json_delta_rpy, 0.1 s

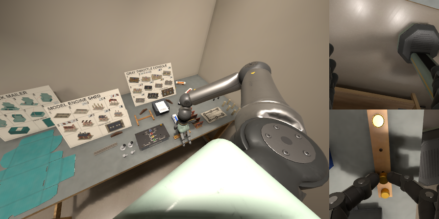R 370 -356 36, 0 -2 -100, -99 17 0, 9, tips 0 -15 144, 23 87 141, 0 11 146, -23 82 143. L 317 483 384, 0 0 -100, 0 -100 0, 126, tips 0 76 145, 23 -74 147, 0 -74 147, -23 -74 147. Base. Head -34 49. Camera 117 -44 737, 54 -37 -75, -57 -82 0

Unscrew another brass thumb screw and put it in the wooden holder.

{"right": {"grip": 0.00, "thumb": {"thumb_x": 0.0, "thumb_y": 2.0, "thumb_z": -1.0}, "index": {"index_x": 0.0, "index_y": -1.4, "index_z": 1.2}, "middle": {"middle_x": 0.0, "middle_y": -2.2, "middle_z": -1.2}}}
